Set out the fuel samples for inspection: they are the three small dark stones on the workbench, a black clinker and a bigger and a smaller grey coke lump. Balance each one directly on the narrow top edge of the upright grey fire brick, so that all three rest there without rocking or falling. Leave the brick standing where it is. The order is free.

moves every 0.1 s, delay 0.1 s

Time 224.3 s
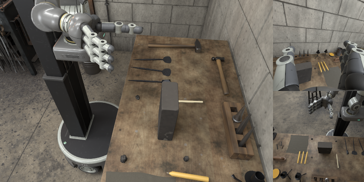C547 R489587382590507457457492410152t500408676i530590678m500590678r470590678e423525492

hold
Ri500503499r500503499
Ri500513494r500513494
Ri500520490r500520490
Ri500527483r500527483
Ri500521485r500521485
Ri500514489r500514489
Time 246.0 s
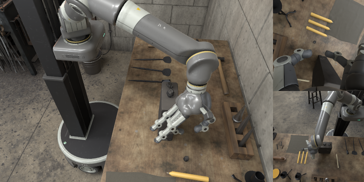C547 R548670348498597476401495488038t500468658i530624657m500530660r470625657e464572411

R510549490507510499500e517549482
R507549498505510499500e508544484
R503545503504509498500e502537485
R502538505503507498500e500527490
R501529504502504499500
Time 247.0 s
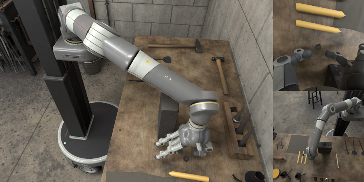C547 R550699349496599486400497504038t500468658i530624657m500530660r470625657e470599402

R500500500
R500501500
R499508498
R498515497
R499518498
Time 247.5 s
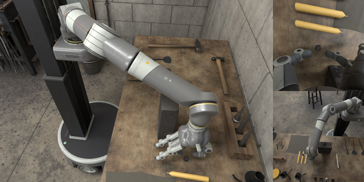C547 R550703348496599486400497504038t500468658i530624657m500530660r470625657e470601402

R500517499t500504500m500496500
R500513500t500505500m500495500
R499509500m500495500
R500504500t500503500m500495500
Rt500503500m500495500
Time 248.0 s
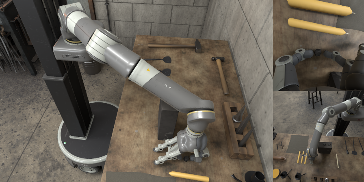C547 R550709347496599486400497504027t500473658i530624657m500523660r470625657e471605401

Rm500495500
R500500500t500503500m500495500
Rt500504500m500495500
Rt500504500m500495500
Rt500500499m500498499
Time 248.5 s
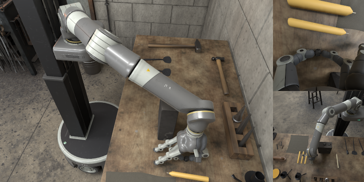C547 R550709347496599486400497504018t500476659i530624657m500518661r470625657e471605401

Rt500501498i500496503m500496497r500498502
Rt500503497i500493506m500493495r500493506
Ri500492506r500491508
R500498500t500505498i500492506m500493497r500491507
R500493500i500492506m500493498r500491506
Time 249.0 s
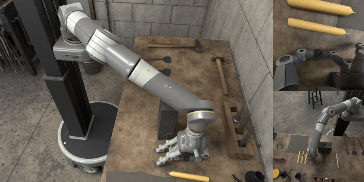C547 R550709347496599486400497504017t500476657i530616664m500517659r470616665e471605401

R500486500i500492505r500493505
R500477500t500505498i500492505
R499469499500499500500i500492505r500501499
R499461498501497500500i500492505
R498455497501495500500i500492505
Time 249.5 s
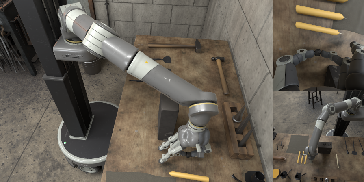C547 R550694347497599486400497502017t500476658i530604672m500517660r470604673e469597402

R496451500501493500500i500492504
R492449505501492500500
R489450511500491500500
R487451515500491501500
R487453519501492501500e477470506
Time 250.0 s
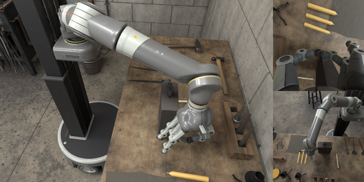C547 R545667351499599486401497486017t500476658i530596676m500517660r470603674e459579404

R487455522501492500500i500498501e473476503
R485457524501492500500e472476505
R483459527501492501500e474473510
R482466532501491501500
R482477535501491500500
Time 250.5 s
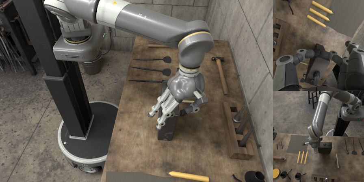C547 R535643367502599486405497469017t500476658i530594676m500517660r470603674e443563409

R483493532501493500500
R486507525501495501500
R492515514502496501500
R497515506
R499509502
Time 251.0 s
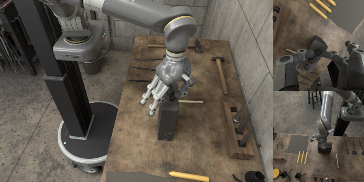C547 R530646376503599487408497462017t500476658i530594676m500517660r470603674e435558412

hold
hold
hold
R499505499
R499510499
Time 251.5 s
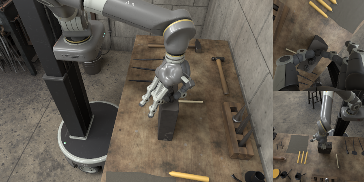C547 R530648376502599488408498462017t500476658i530594676m500517660r470603674e436558411

R499510499
R499508500
R499506500
hold
R500501500
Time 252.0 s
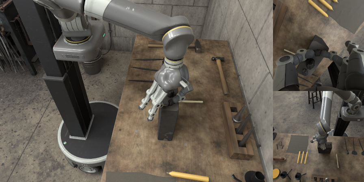C547 R530652376502599488408498462017t500476658i530594676m500517660r470603674e436559410

hold
hold
hold
Rt500503499m500496499r500503498
Rt500499500m500499500r500501500
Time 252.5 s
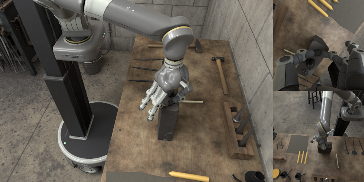C547 R530652376502599488408498462017t500476658i530594676m500517660r470602674e436560410

Rt500498500m500501500
Rt500497500m500502500
Rr500501500
Rt500499500i500502499m500502500
Rt500501500i500510495m500503500r500507496
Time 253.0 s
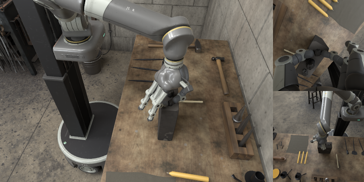C547 R530652376502599488408497462023t500474658i530595676m500520660r470603673e436559410

Rt500502500i500519490r500508494
Rt500497500i500519488m500507500r500515489
R500499500t500496500i500515490r500511492
R500498500i500511492r500510493
R500498500i500508493r500512490
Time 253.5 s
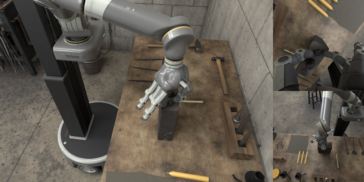C547 R530651376502599488408497462032t500471658i530619662m500527660r470615666e436559411

R500495501i500505495r500509492
R500490501r500507494e498498501
R499483502t500493501m500507500e497495504
R498477504t500492502i500501499m500508501e496491508
R496470509m500507501e495486512
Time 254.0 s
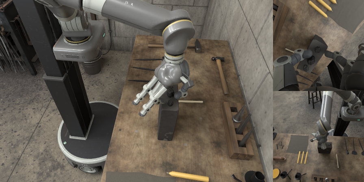C547 R529642378503599487408498462045t500465659i530624657m500533661r470625657e434557413

R494466515e492482516
R492467519e491480519
R491471521e490483517
R492477521e489492509
R493483517e490496504
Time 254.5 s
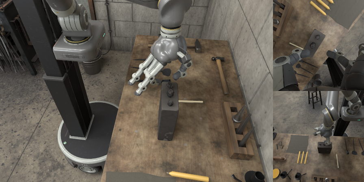C547 R525627387503599487408498462049t500463659i530624657m500535661r470625657e428548421

R495490511e494497503
Re499499501
hold
hold
R500500500
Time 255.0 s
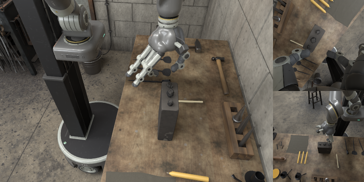C547 R524625390502599487408497462049t500463660i530624657m500535661r470625657e427547422

hold
hold
hold
hold
hold
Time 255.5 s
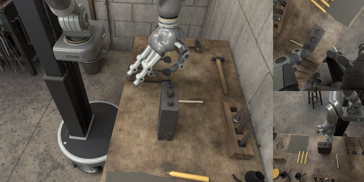C547 R524625390502599488408497462049t500463660i530624657m500535661r470625657e427547422

hold
hold
hold
hold
hold
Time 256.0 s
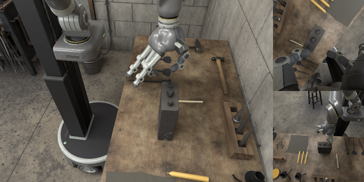C547 R524625390502599488408497462049t500463660i530624657m500535661r470625657e427547422

hold
hold
hold
hold
hold
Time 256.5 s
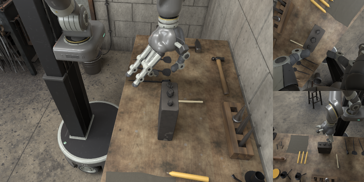C547 R524625390502599488408497462049t500463660i530624657m500535661r470625657e427547422

done
